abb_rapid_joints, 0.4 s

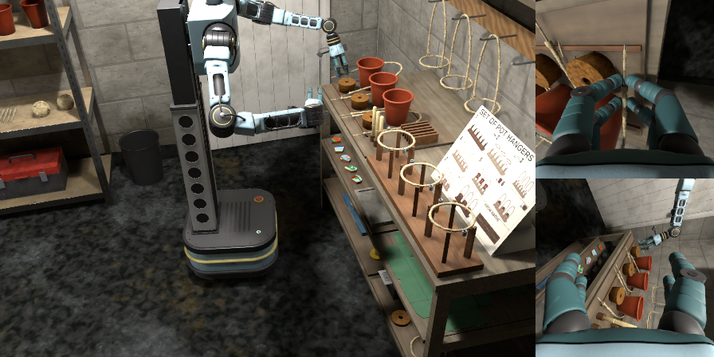R joints -7 52 -1 103 118 -78 -74, 391 -215 926, 4 92 -38, 20 37 91, 112, tips 19 -66 131, 19 66 131, -19 66 131, -19 -66 131. L joints 42 49 -50 71 79 -64 -77, 566 312 807, 24 -33 -91, -5 94 -35, 0, tips 18 8 131, 19 -9 131, -19 -10 132, -19 10 131. Torso joints 711. Base. Camera 273 -2027 1931, -3 81 -59, 100 -1 -7
T_ROB_R: MoveAbsJ [-7.0,52.4,-1.0,102.7,118.4,-78.1,-74.3], vmax, fine, tool0;
T_ROB_R: g_MoveTo 111.7;
T_ROB_R: Set_thumb [18.6,-66.0,131.1];
T_ROB_R: Set_index [18.6,65.8,131.2];
T_ROB_R: Set_middle [-18.6,65.9,131.1];
T_ROB_R: Set_ring [-18.6,-65.9,131.1];
T_ROB_L: MoveAbsJ [42.3,49.1,-49.6,71.0,79.4,-63.8,-76.6], vmax, fine, tool0;
T_ROB_L: g_MoveTo 0.1;
T_ROB_L: Set_thumb [18.1,7.7,131.0];
T_ROB_L: Set_index [18.6,-8.6,131.3];
T_ROB_L: Set_middle [-18.6,-10.0,131.8];
T_ROB_L: Set_ring [-18.6,9.6,131.0];
Set_torso [711.0];
Set_base [0.0,0.0,0.0];

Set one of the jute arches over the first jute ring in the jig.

T_ROB_R: Set_thumb [18.6,-65.8,131.2];
T_ROB_R: Set_index [18.6,65.7,131.2];
T_ROB_R: Set_middle [-18.6,65.7,131.2];
T_ROB_R: Set_ring [-18.6,-65.7,131.2];
T_ROB_L: MoveAbsJ [32.7,55.7,-46.0,80.9,81.0,-49.8,-79.9], vmax, fine, tool0;
T_ROB_L: g_MoveTo 0.0;
T_ROB_L: Set_thumb [18.1,6.4,130.7];
T_ROB_L: Set_index [18.6,-3.6,129.4];
T_ROB_L: Set_middle [-18.6,-4.0,129.2];
T_ROB_L: Set_ring [-18.6,5.2,129.5];
Set_base [0.1,0.1,0.0];
